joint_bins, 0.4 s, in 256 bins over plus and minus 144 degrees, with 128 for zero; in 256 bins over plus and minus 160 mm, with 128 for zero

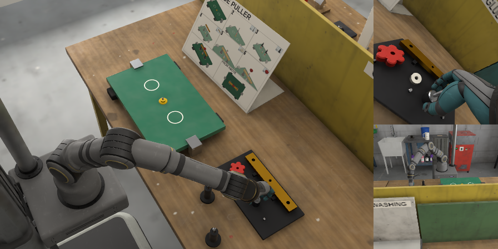R joints 57 41 19 83 21 31 -55, 511 -323 38, 0 0 -100, 100 -10 0, 36, tips 13 15 104, 18 62 105, 4 65 105. Torso joints 507. Base. Camera 30 -715 1176, 31 52 -79, 86 -51 0

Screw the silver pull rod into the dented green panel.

128 128 128 128 128 128 128 116 127 120 129 128 136 129 128 131 128 128 128 128 128
